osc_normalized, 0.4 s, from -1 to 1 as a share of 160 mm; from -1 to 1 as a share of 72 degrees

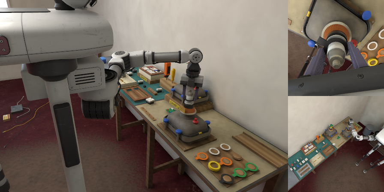R 753 133 1005, -1 0 -100, 71 -71 -1, 49. Base. Camera 92 -627 1470, 41 80 -43, 89 -45 2

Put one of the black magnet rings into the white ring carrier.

[0.001, 0.001, -0.080, -0.005, -0.003, -0.002, -0.17, 0.000, 0.000, 0.000]
